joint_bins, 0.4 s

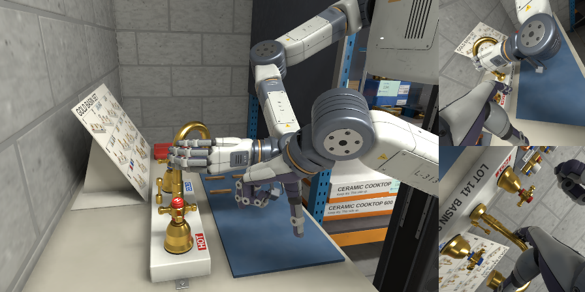R joints 64 -1 -117 73 -15 -98 30, 611 -13 175, 64 -77 -1, 77 64 -2, 96, tips 16 -20 120, 22 109 122, 4 109 124, -12 108 121, -28 103 103. L joints 13 23 -10 104 52 -84 -41, 497 186 127, 0 0 -100, -50 87 0, 96, tips 15 13 123, 24 -106 124, 6 -106 125, -10 -40 66, -21 -39 60. Torso joints 900. Base. Camera 680 586 416, -20 -92 -35, -98 21 2

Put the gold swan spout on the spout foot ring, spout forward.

120 128 134 122 119 132 126 255 128 128 128 128 128 128 128 128 128 128 128 128 128 128 128 128 128 128 128 128 127 128 255 128 128 128 128 128 128 128 128 128 128 128 128 128 128 128 127 128 128 128
